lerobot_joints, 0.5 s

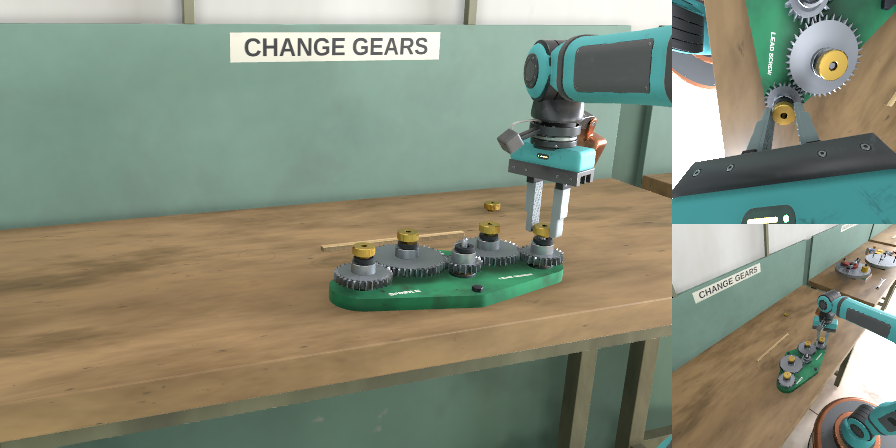R joints 22 -22 119 0 83 54, 401 -139 80, 0 0 -100, 97 23 0, 29. Base. Camera -344 660 408, 82 -49 -30, -51 -86 2
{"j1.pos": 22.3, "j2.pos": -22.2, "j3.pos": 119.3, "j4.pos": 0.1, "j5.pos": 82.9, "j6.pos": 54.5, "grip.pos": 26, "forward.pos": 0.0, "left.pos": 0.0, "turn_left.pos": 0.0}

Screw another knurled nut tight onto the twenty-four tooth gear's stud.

{"j1.pos": 22.3, "j2.pos": -22.2, "j3.pos": 119.4, "j4.pos": 0.2, "j5.pos": 82.8, "j6.pos": 125.6, "grip.pos": 0, "forward.pos": 0.0, "left.pos": 0.1, "turn_left.pos": 0.0}
